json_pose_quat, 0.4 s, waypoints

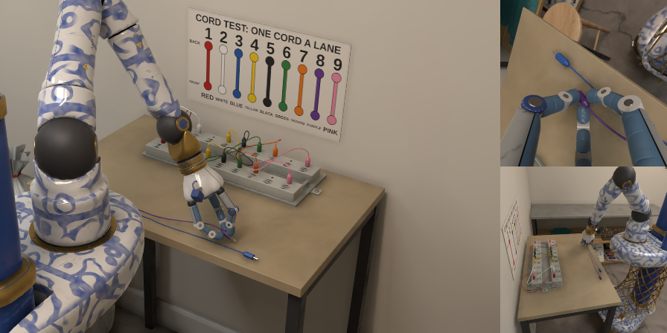R 340 -170 30, -2 -51 -86, 2 86 -51, 11, tips 0 -14 146, 12 6 145, -12 6 145. Base. Camera -830 -803 940, 78 39 -49, 47 -88 5
{"arm": {"position": [0.340, -0.170, 0.030], "rotation": [0.005, -0.012, -0.964, 0.266], "gripper": 0.011, "thumb": [0.000, -0.014, 0.146], "index": [0.012, 0.006, 0.145], "middle": [-0.012, 0.006, 0.145]}, "base": [0.000, 0.000, 0.000]}

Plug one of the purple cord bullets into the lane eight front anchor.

{"arm": {"position": [0.341, -0.170, 0.055], "rotation": [0.006, -0.012, -0.964, 0.267], "gripper": 0.000, "thumb": [0.000, -0.012, 0.145], "index": [0.008, 0.004, 0.143], "middle": [-0.008, 0.005, 0.144]}}
